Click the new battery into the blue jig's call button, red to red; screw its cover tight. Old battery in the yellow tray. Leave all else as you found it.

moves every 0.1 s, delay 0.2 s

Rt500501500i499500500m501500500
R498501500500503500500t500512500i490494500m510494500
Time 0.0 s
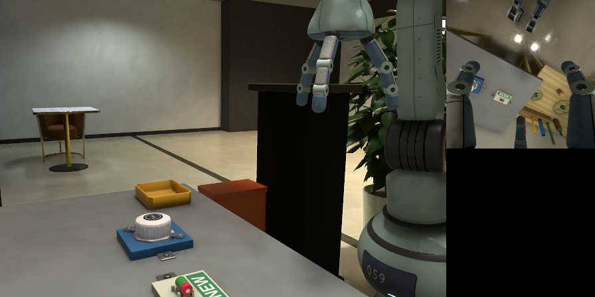C510 R544510392500600500546500411142t500418647i571541647m429541647e602443457

R496502500500508500500
R491504501500517500500t500510499i491495499m509495499
R485507501500527500500t500507499i491495499m509495499
R479510502500536500500t500506500i490495500m510495500
R475512502500544500500t500506500i490494500m510494500
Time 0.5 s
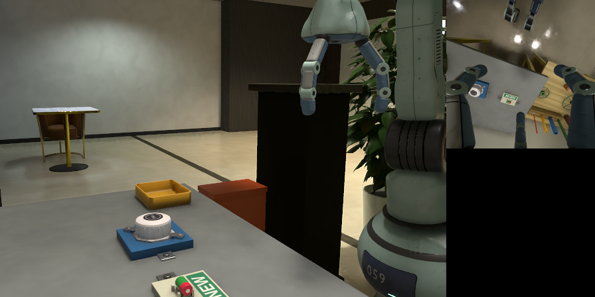C510 R541511392500600500528500404122t500431647i560534647m441534647e601444456

R473513502500548500500t500506500i489494500m511494500
R472513502500549501500t500507500i490494500m510494500
R472513503500549501500t500508500i496497500m504497500
R473513503500549500500t500508500i496497500m504497500
R472514502500550500500t500509500
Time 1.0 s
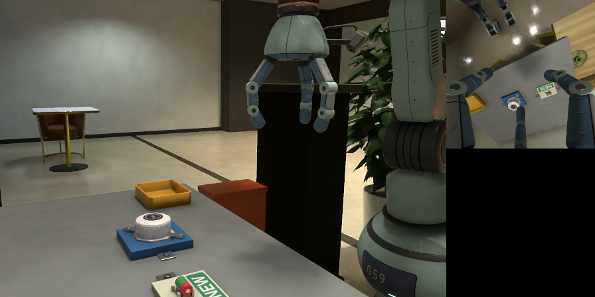C510 R527518393500600500446500416091t500441646i544526647m456526647e594445450

R473514502500549501500t500501500i494497499m506497499
R472514503500549501500t500513499i479488496m521488496
R472514503500550501500t500506499i492496499m508496499
R472514502500550501500t500502500i505503501m495503501
R473514502500550501500
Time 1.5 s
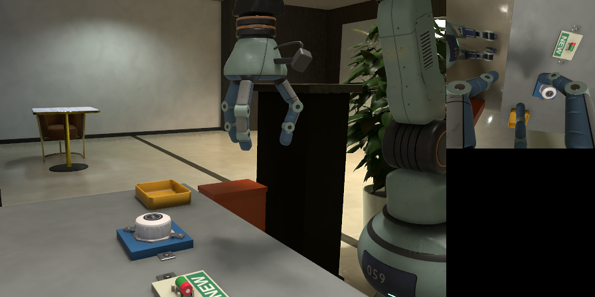C510 R512525395500600500400500494064t500454646i532518645m468518645e585448443

R473514503500549500500
R472515503500549500500
R472516502500550501500
R473515502500549501500
R473515503500549501500
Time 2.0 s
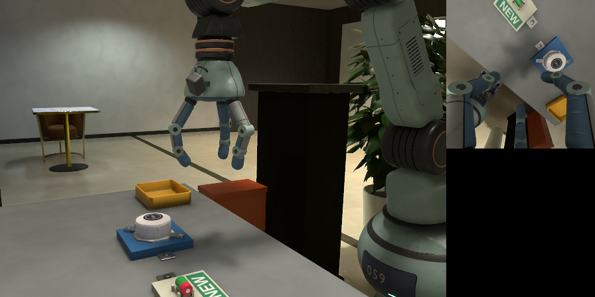C510 R496534397501600500437500578079t500453646i541524647m459524647e573454438

R472517503500550501500
R473517502500549501500
R473518502500549501500
R474519502500547500500
R475520502500544500500
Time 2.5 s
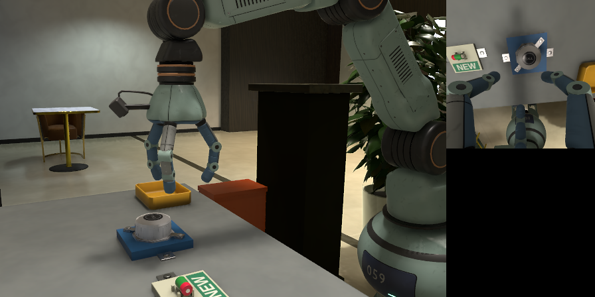C510 R481542399500600500525500597079t500453646i541524647m459524647e561462435

R480519502500536501500
R486517501500526501500
R492513501500515501500
R497509501
R500505500
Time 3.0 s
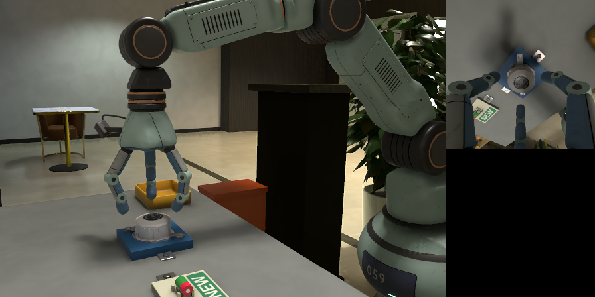C510 R471553400500600500580499560079t500453646i541524647m459524647e550471432

hold
hold
R500501500t500501500i499499500m501499500
R502505500t500504500i495497500m505497500
R504509500t500513498i483490497m517490497
R504510500t500505500i496498500m504498500
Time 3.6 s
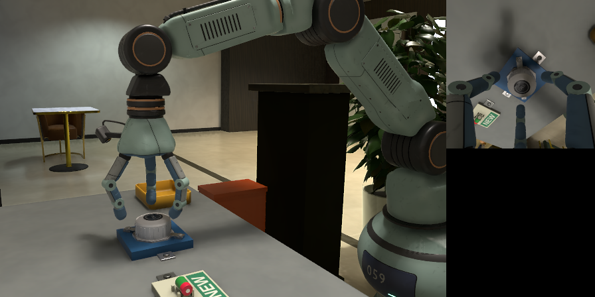C510 R470555400500600500581500559079t500453646i541524647m459524647e549472432

R503511500t500504500i496498500m504498500
R502509500t500503501i498499501m502499501
R501506500
Rt500504500i500500501m504498500
Rt500501500i499499500m501499500
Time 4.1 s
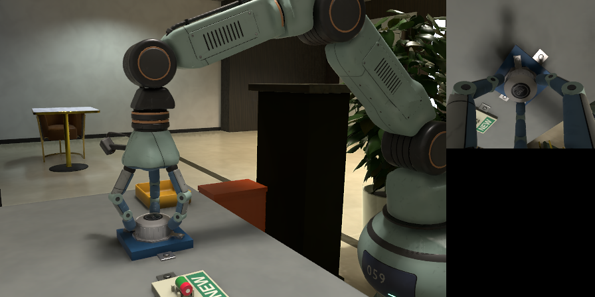C510 R472560400500600500581500559059t500462646i532519646m468518646e549472432

Rt500514496i482490494m517490494
R499501500500498500500t500526490i467481483m531482484
R499500500500489500500t500533485i459477474m539477475
R500500500500477500500i461477475
R500500500500462500500t500531486i463476476m541480476
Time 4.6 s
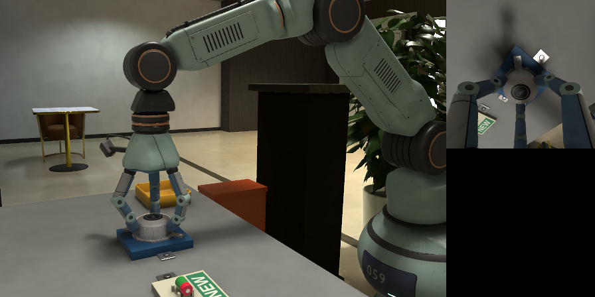C510 R472561400500600500579500562052t500466646i529518646m470516646e549472432

R501499499500450500500i464475476m542482475
R501499499500445500500
R500499500500445500500
R500499500500446500500
R500499500500445500500
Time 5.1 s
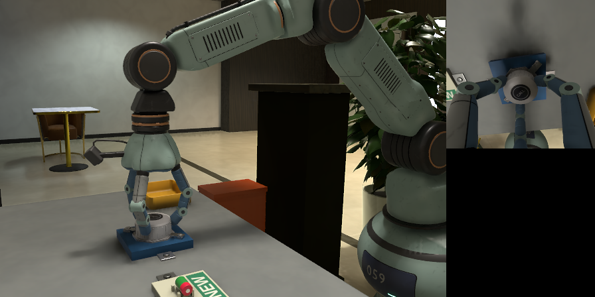C510 R472561400500600500509500600051t500467646i529517646m471516646e549472432

R500499500500445500500
R500499500500445500500
R500499500500445500500
R500499500500446500500
R500499500500445500500
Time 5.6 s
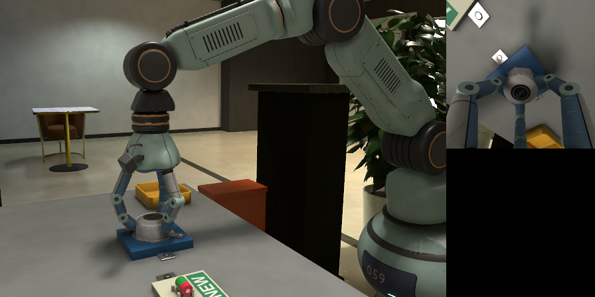C510 R472560400500600500419500558051t500467646i529517646m470516646e549472432

R500499500500445500500
R500499500500446500500
R500499500500445500500
R500499500500445500500
R500499500500446500500
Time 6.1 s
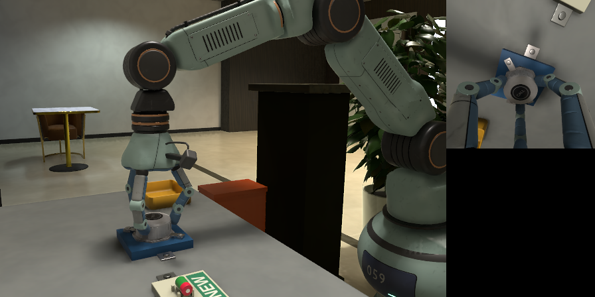C510 R472560400500600500409500460051t500467646i529517646m471516646e549472432

R500499500500446500500
R500499500500445500500
R500499500500445500500
R500499500500446500500
R500499500500444500500m541481475
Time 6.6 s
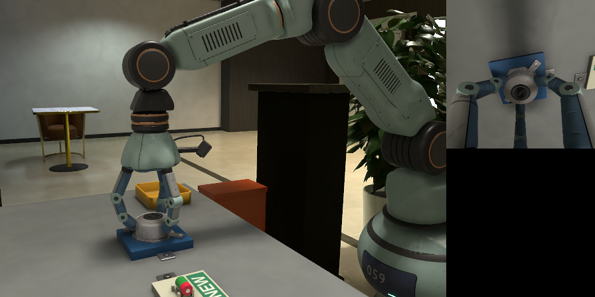C510 R472560400501600500487500401051t500467646i529517646m471516646e549472432

R500499500500444501500
R500498500500446501500
R500498500500446500500
R500497500500445500500
R500497500500447500500
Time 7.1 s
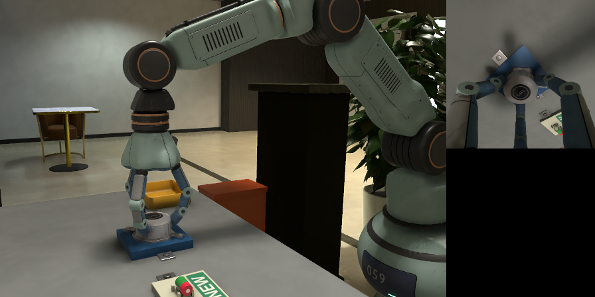C510 R472560400500600500579500439051t500467646i529517646m471517646e549472432

R500497500500457500500
R500497500500469500500
R500497500500483501500
hold
hold
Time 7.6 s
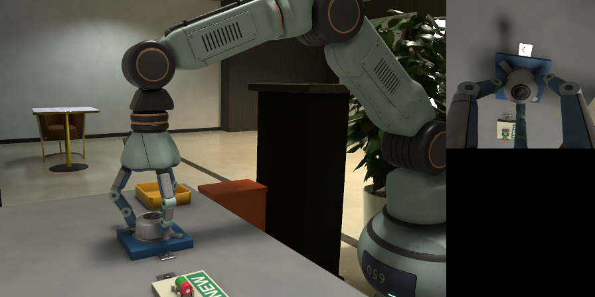C510 R472560400500600500599499513051t500467646i530517646m471517646e549472432

Rt500523491i469483484m532485484
R500498500500501500500t500508498i488494497m512494497
Rt500499500i501500500m499500500
R500499500500502500500t500497500i502501500m497501500
R500500500500511500500t500495500i503502500m496502500
R501501500500523500500t500493500i504503500m494503500
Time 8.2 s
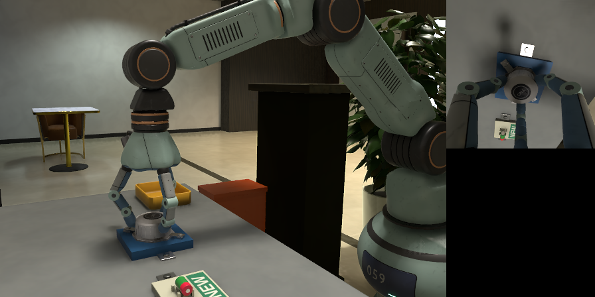C510 R472560400500600500599500514054t500466646i531518647m470518647e549472432

R501501500500537500500t500495501i504503500
R500501500500547500500i502502500m497501500
R500500500500551500500i501500500
R500500500500551500500
R500500500500552500500
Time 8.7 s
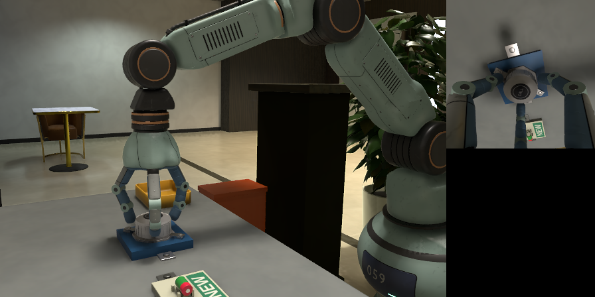C510 R472560400500600500592500462067t500458647i536521647m464521646e549472432

R500500500500551500500
R500500500500551500500
R500500500500552500500
R500500500500552500500
R500500501499553500500
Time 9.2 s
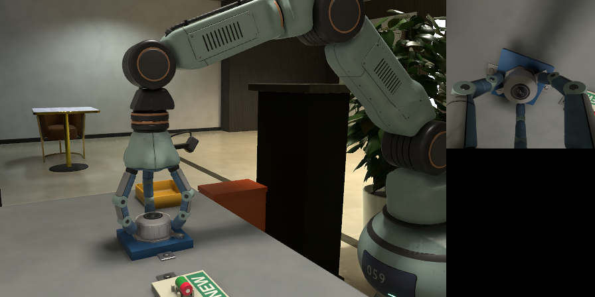C510 R472560400500600500521500402067t500458647i536521647m464521646e549472432

R500500501499552500500
R500500500500551500500
R500501499500552500500
R500500500500553500500
R500500500500551500500
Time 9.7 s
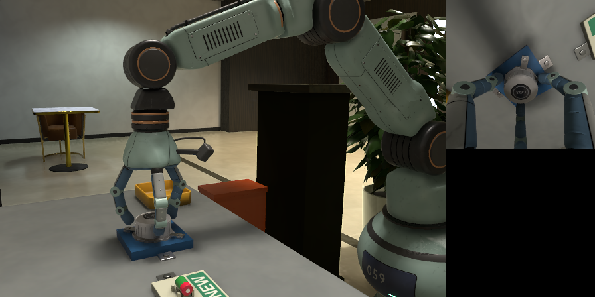C510 R472560400500600500430500428067t500458647i536521647m464521646e549472432

R500500500500550500500
R500500500500541500500
R500500500500530500500t500505500i495498500m504498500
R500500500500517500500
Rt500505500m504498500
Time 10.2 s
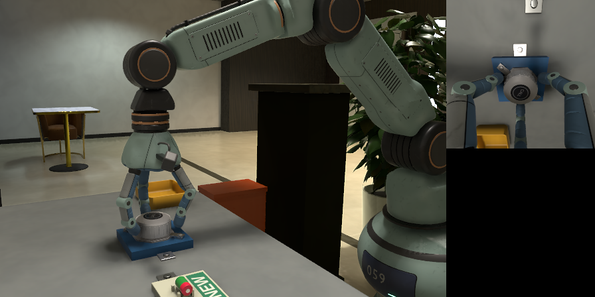C510 R472560400500600500401500512067t500458647i536521647m464521646e549472432

R500500500500501500500t500506500i496497500m504498500
R500500500500499500500t500506500i496497500m504498500
R500500500500489500500t500501500i499499500m504497500
R500500500500477500500t500512496i485491495m515491495
R500500500500464500500t500525490i470483485m530483486
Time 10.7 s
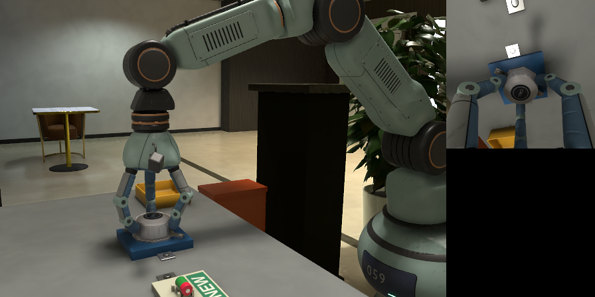C510 R472560400500600500403500526056t500465647i531518647m468518647e549472432

R500500500500453500500t500534483i460477474m540477475
R500499500500449500500i461477475m540478475
R499499500500448500500i462477476
R499499500500448500500t500532485
R499499500500448500500
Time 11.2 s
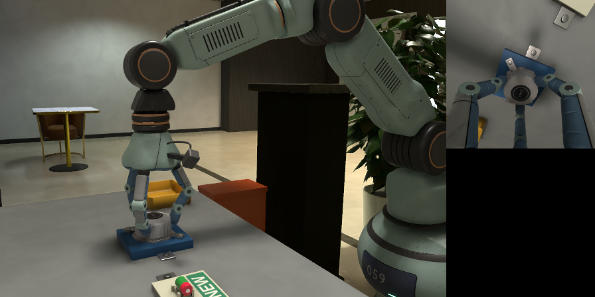C510 R472560400500600500410500457051t500467646i529517646m470517646e549472432

R499499500500448500500
R499499499500448500500
R499499499500447500500
R500499499500447500500
R500498499500447500500
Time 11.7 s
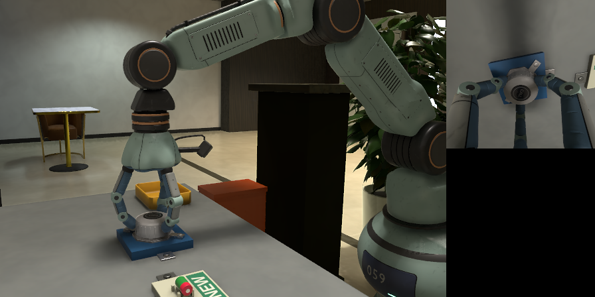C510 R472560400500600500486500401051t500467646i529517646m470517646e549472432

R500498499500448500500
R500497499500448500500
R500497499500448500500
R500497499500448500500
R501496499500450500500
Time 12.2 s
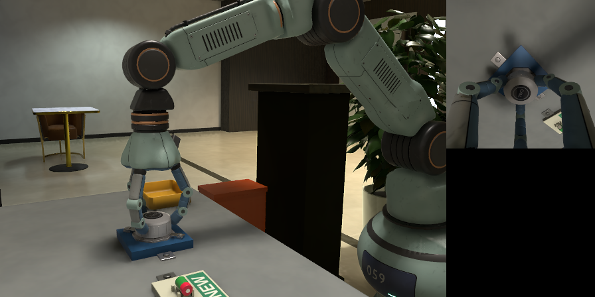C510 R472560400501600500575500434051t500467646i529517646m470517646e549472432

R501496499500459500500
R501496499500471501500
R501496499500484501500
hold
hold
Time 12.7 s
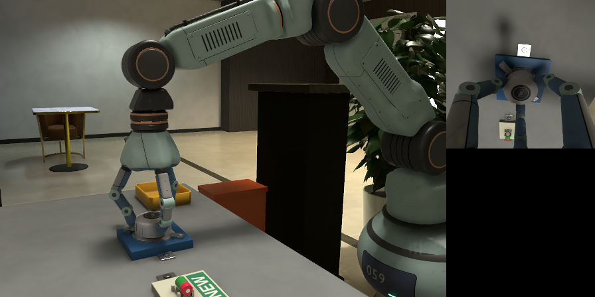C510 R472560400500600500600500510051t500467646i529517646m470517646e549472432

Rt500525490i469483484m531484484
R501497500500501500500t500509498i489494497m512494497
Rt500499500i501500500m499500500
R501498500500503500500t500497500i502501500m497501500
R501500500500512500500t500496500i504502500m496502500
R500500500500523500500t500494500i504503500m495503500
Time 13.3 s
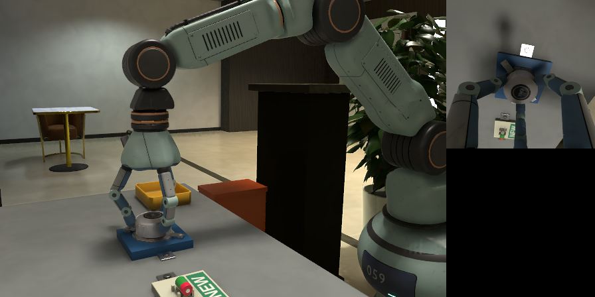C510 R472560400500600500599500514055t500465647i531517647m469518647e549472432

R500501500500536500500t500494500m497502500
R500501500500547500500t500497500
R500500500500551500500
R500500500500552500500
R500500500500552500500
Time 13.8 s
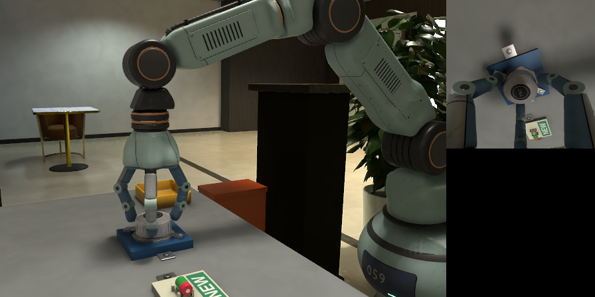C510 R472560400500600500588500453066t500458647i536520647m465520646e549472432

R500500500500552500500
R500500500500552500500
R500500500500552500500
R500500500500552500500
R500500500500552500500
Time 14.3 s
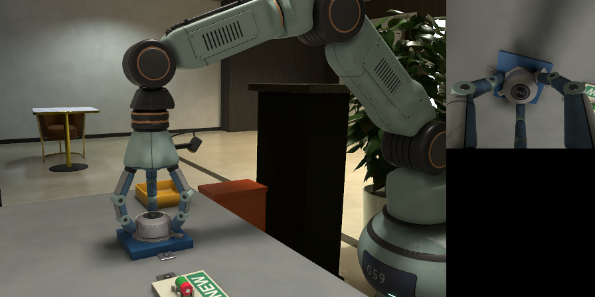C510 R472560400500600500510500401066t500458647i536520647m465520646e549472432

R500500500500552500500
R500500500500552500500
R500500500500551500500
R500500500499551500500
R500500500499552500500
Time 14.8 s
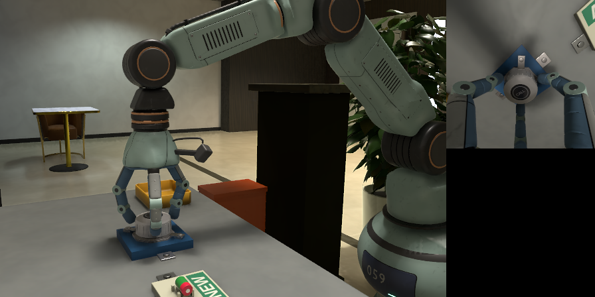C510 R472560400500600500422500437066t500458647i536520647m465520646e549472432

R500500500500550500500
R500500500500542500500
R500500500500529500500t500505500i496498500m504498500
R500500500500516500500
Rt500505500i496498500m504498500
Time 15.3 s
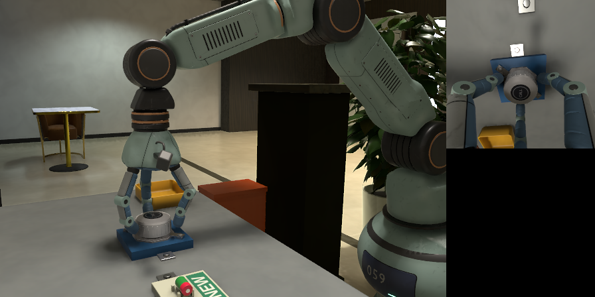C510 R472560400500600500402500519066t500459647i536520647m465520646e549472432

Rt500505500i496498500m504498500
R500500500500498500500t500505500i496498500m504498500
R500500500500489500500t500501500i499500500m501500500
R500500500500478500500t500512496i484491494m516491494
R500500500500464500500t500525490i470482485m531482485
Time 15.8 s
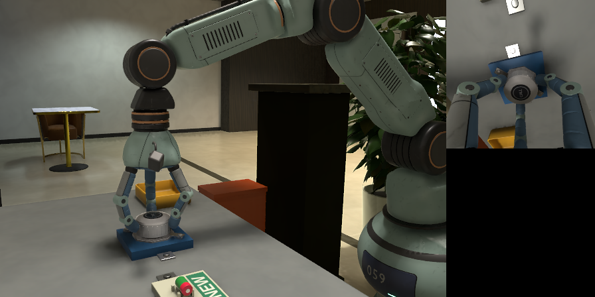C510 R472560400500600500403500525056t500465647i531518647m468518647e549472432

R500500500500453500500t500533484i461476475m540477475
R500499500500448500500i462477476
R499499500500448500500
R499499500500448500500m540479476
R499499500500447500500
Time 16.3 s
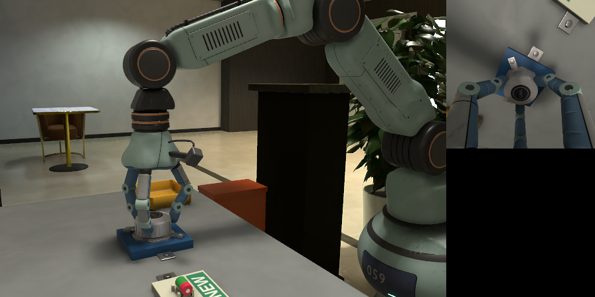C510 R472560400500600500414500449051t500467646i529517646m470516646e549472432

R499499500500448500500
R500499499500448500500
R500499499500447500500
R500499500500447500500
R500499500500448500500
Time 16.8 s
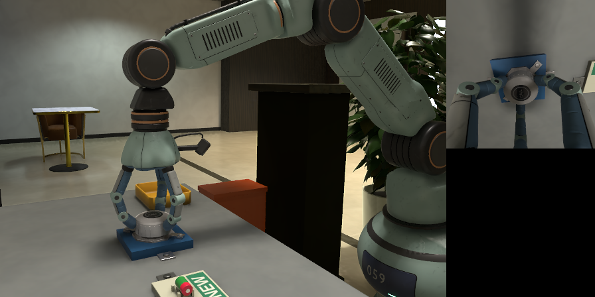C510 R472560400501600500496500400051t500467646i530516646m470517646e549472432

R500499499500448500500
R500499499500447500500
R500499500500448500500
R500499500500447500500
R500499500500450501500t500531486i461479476m539478476
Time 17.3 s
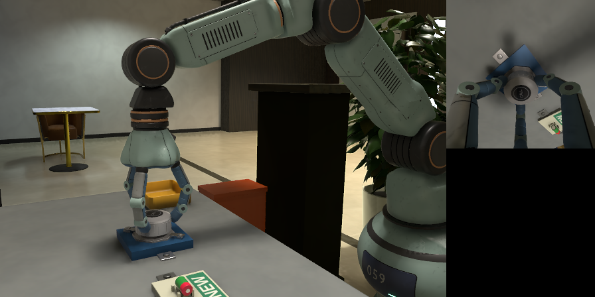C510 R472559400501600500581500442051t500468645i530517646m470517646e549472432

R500499500500459500500
R500499500500470500500
R500500500500485500500
R500500501500495500500
hold
